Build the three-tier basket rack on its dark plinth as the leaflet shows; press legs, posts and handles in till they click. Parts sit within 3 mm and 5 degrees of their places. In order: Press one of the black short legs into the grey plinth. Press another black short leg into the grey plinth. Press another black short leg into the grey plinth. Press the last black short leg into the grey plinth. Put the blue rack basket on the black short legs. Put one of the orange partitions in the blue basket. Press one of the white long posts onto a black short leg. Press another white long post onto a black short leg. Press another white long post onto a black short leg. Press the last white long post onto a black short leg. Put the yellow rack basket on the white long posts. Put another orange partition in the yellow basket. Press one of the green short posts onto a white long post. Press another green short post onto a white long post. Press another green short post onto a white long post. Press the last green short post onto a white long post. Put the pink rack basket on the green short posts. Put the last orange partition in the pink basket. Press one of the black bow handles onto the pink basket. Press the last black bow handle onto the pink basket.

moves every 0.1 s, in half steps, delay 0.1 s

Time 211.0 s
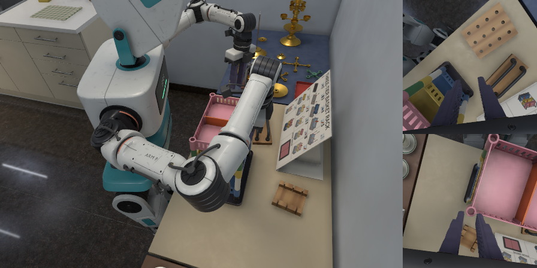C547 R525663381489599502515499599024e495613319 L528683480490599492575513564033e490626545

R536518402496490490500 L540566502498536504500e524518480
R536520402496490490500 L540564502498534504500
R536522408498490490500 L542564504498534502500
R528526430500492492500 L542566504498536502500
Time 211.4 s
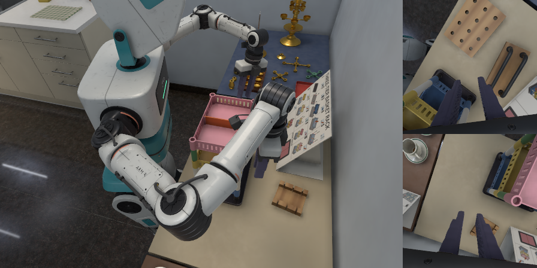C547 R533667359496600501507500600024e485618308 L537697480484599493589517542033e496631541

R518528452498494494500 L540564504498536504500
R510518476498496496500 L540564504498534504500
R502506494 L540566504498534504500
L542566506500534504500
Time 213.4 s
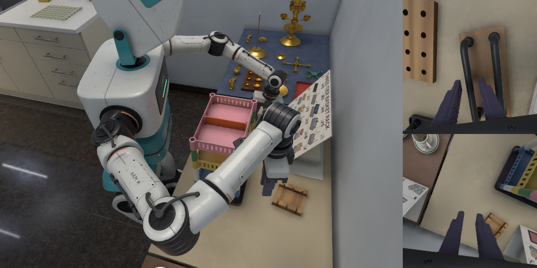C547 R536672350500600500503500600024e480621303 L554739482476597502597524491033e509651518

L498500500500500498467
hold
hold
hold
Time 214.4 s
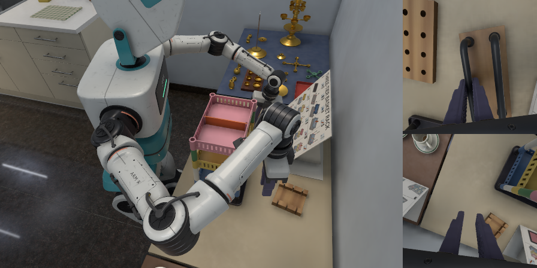C547 R536672350500600500503500600024e480621303 L553738482477597502597523491011e508650519

L500440500500496500500
L500430498500492502500e502464510
L500416498500490502500e500456512
L500404498500490500500e500452514
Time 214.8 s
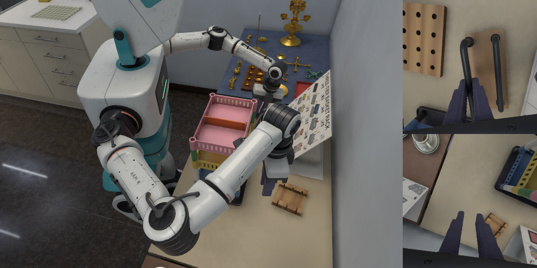C547 R536672351500600500503500600024e480621303 L554727482477597501597523494011e508645522

L500398500500490500500
L500398500500488502500
L500396500500488502500
L500398500500488502500
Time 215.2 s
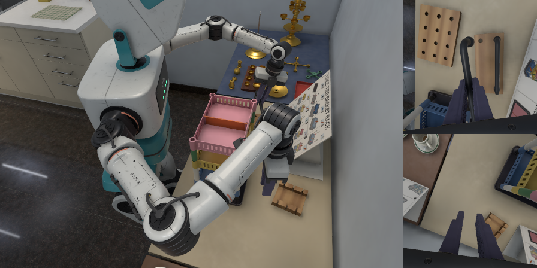C547 R536672350500600500503500600024e480622303 L554702482477597499597523503011e507633525

L500398498500488500500
L498398496500488500500e498450496
L494400490502486502500e498442490
L488404478502482502500e496426484
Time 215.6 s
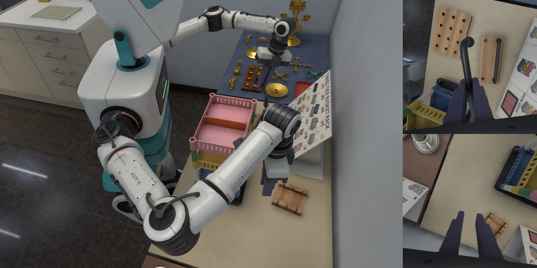C547 R536672351500600500503500600024e480622303 L554682481477597497597523511011e507625525

L476418456500478500500e492432488
L466434434500474500500e492452488
L458456420500472500500
L454474414498470500500
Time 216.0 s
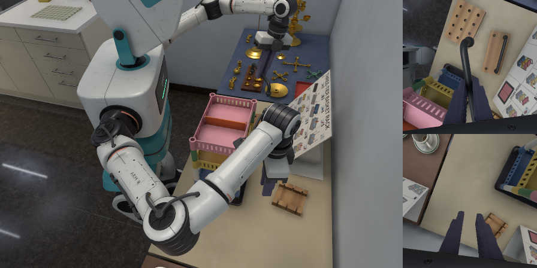C547 R536672351500600500503500600024e480621303 L547663470478597494593523529011e506610522

L452480410498470502500
L452482410498470502500
L452482408498472500500e504476474
L452480408498470500500e502470470
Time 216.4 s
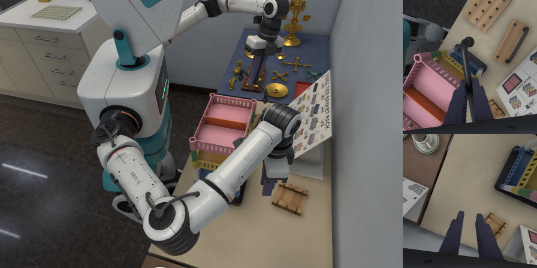C547 R536672351500600500503500600024e480621303 L538659453480597489585523547011e506608518

L450480410500470502500e504472464
L452482410500470502500e504474460
L452482410498470500500e506478456
L452482410498470500500e506482454
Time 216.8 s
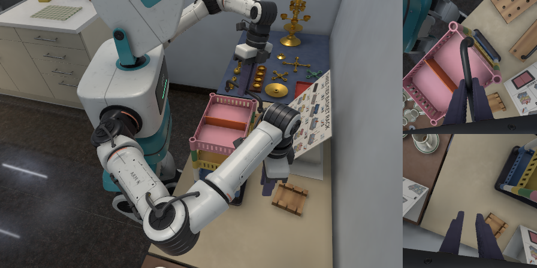C547 R536672351500600500503500600024e480621303 L527654433482597485573523565011e507601510

L452480412498470500500e504476446
L454480410500472500500e498468442
L454482410500472500500e494468438
L452484410498470500500e488468436
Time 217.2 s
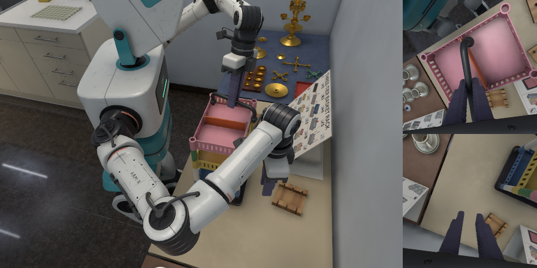C547 R536672351500600500503500600024e480621303 L516650414487597482557523579011e507596498

L454486412498468500500e484468436
L456494416498470500500e484472436
L466512436498476500500e488484452
L480526460498482500500
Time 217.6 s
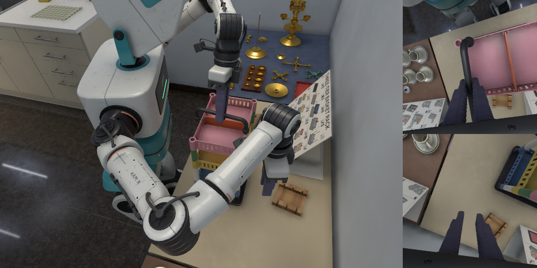C547 R536672350500600500503500600024e480621303 L505648395491597479537523590011e504589483

L492520484
L498508496
L500502500500500500500
hold
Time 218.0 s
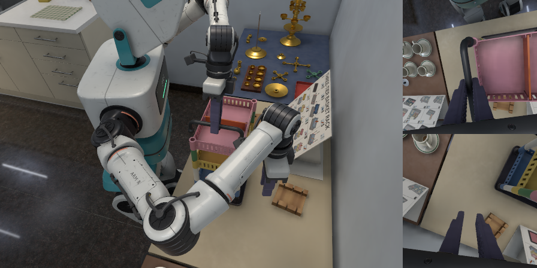C547 R536672351500600500503500600024e480621303 L502652389493597478530523593011e503588479

L500502502
L502514502
L502530500500498500500
L502532500
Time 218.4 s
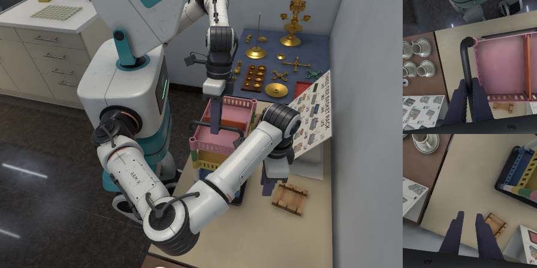C547 R536672350500600500503500600024e480621303 L502653389493597478530523593011e503589479

L500524500
L500520500
L500520500
L500522502
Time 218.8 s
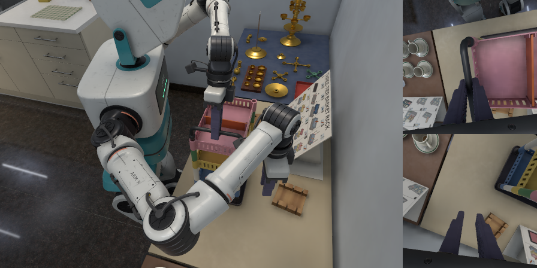C547 R536672350500600500503500600024e480621303 L503659389493597478529523593011e505591479

L500524504502500502500
L500522502e502502498
L498528502
L498530502
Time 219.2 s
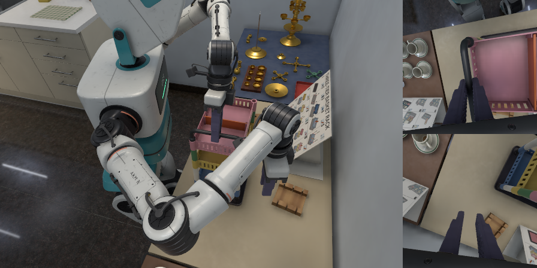C547 R536672351500600500503500600024e480621303 L503662389493597477529524593011e506591480

hold
hold
hold
hold
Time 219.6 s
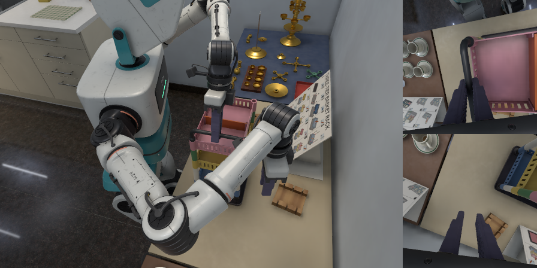C547 R535672351500600500503500600024e480621303 L503662389493597476529525593011e506592480

hold
hold
L498516502
L500504500504500500522
L500502500
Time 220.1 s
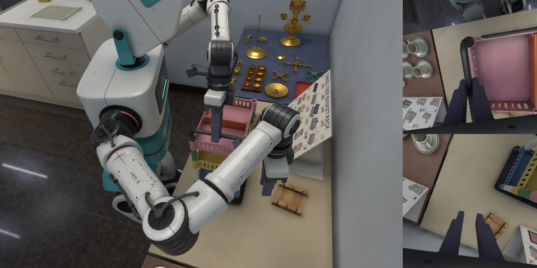C547 R536672351500600500503500600024e480621303 L503662389493597477529524593011e506592480

hold
hold
hold
hold
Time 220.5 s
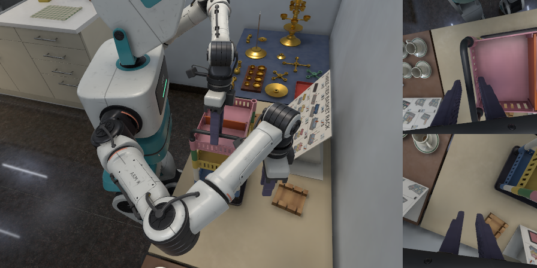C547 R536672350500600500503500600024e480621303 L503662389493597478529523593033e505592479

L500496500
L500478500
L500460500
L504452504500504500500
L512454510500508498500
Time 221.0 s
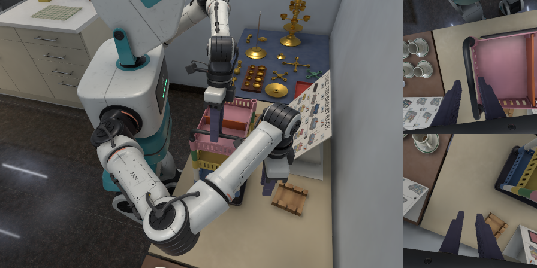C547 R536672350500600500503500600024e480621303 L503657389493597478529523593033e505590479

L538476530502516496500e502500518
L562500550504526496500e512516530
L574520560504530496500e520530538
L576532562502528494500e520536540
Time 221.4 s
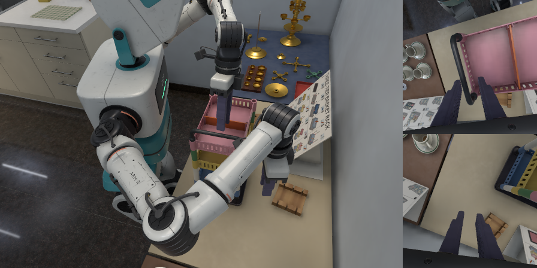C547 R536672350500600500503500600024e480621303 L513652397493598481543521588033e507593485

L578538562502528492500e518536538
L576538560502528492500e516534534
L576538560502528492500e514534532
L576536560502526494500e512534530
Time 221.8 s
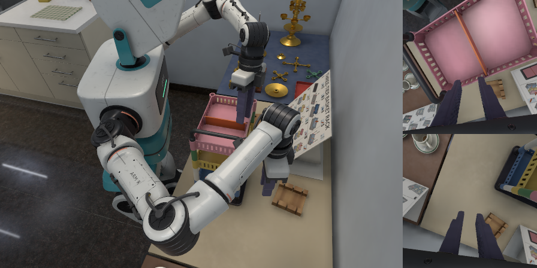C547 R536672350500600500503500600024e480621303 L528659409493598483560518578033e510599492

L572536562502526494500e510532528
L568538568502528492500e506530534
L562538574500530492500e502530542
L554538578500528492500
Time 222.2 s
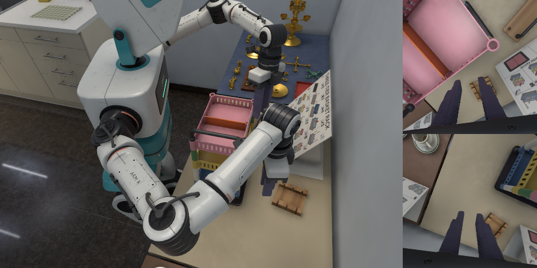C547 R536672350500600500503500600024e480621303 L544667422495599485575514564033e512606499

L544538584500528492500
L536536588500528492500
L530536590498528492500e486524560
L528536592498528494500e482522558
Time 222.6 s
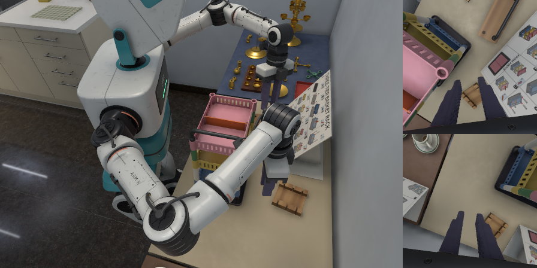C547 R536672350500600500503500600024e480621303 L554676441497599485588510546033e511613511

L528536592498528494500e482522552
L528538590498526494500
L528540590498526494500
L528544586498528494500
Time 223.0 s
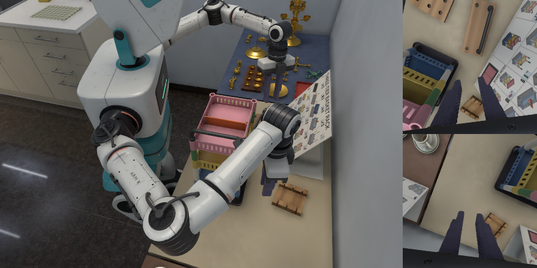C547 R536672350500600500503500600024e480621303 L561684461498599483596507527033e507619523

L524558574498526494500
L518574560498524494500
L512588540498522494500e494536514
L508596522498518496500
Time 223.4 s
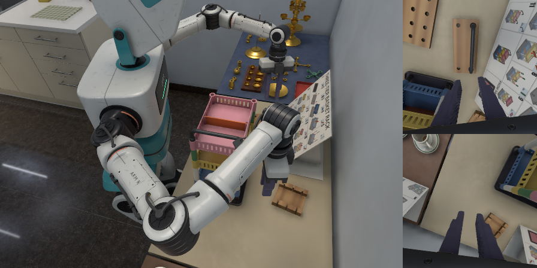C547 R536672350500600500503500600024e480621303 L566697477498598481600503507033e504627530

L504598508498516498500
L502596502498514496500
L500582500498510496500
L500562498498508498500
